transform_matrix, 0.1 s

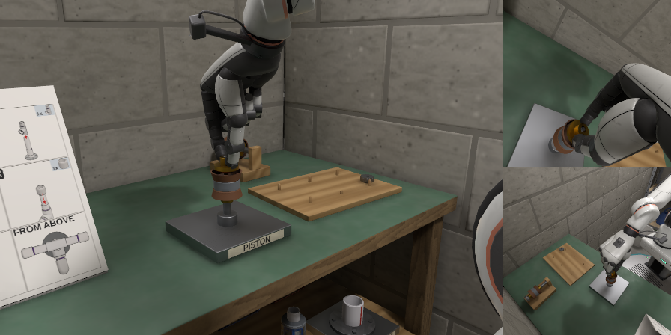R 603 78 908, 2 0 -100, 99 14 2, 7, tips 21 47 177, 22 86 178, 10 64 89, -15 61 79, -31 60 72. Base. Camera -91 280 1095, 90 -32 -28, -34 -94 -1
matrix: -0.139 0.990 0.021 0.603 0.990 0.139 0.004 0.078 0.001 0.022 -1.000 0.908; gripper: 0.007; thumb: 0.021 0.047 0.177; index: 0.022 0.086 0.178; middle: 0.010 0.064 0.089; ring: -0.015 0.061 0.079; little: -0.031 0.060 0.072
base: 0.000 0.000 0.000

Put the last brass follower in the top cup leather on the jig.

gripper: 0.009; thumb: 0.022 0.046 0.176; index: 0.022 0.088 0.178; ring: -0.014 0.061 0.079
